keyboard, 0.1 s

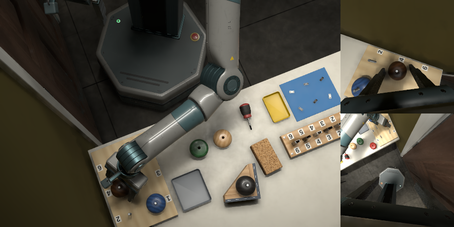R -248 977 497, 0 100 0, -98 0 22, 128. L -173 1367 75, -24 93 -27, -77 -1 64, 86. Camera 1404, -1 97 23, 100 1 0

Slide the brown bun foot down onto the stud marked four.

L> r5
